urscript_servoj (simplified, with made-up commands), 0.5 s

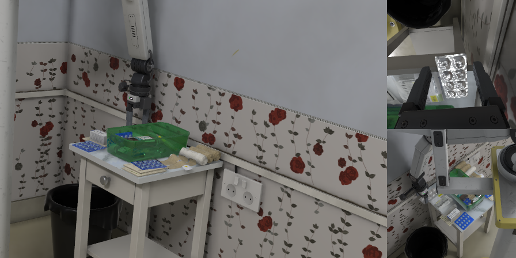R joints -60 111 49 0 20 103, 321 372 516, 0 0 -100, 67 74 0, 57. Camera 489 -1632 1054, 1 97 -26, 99 2 11
servoj([-1.0540, 1.9407, 0.8581, -0.0041, 0.3416, 1.7917])
rq_move(41)

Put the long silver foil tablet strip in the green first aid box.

servoj([-1.0538, 2.0483, 0.6948, -0.0025, 0.3974, 1.7903])
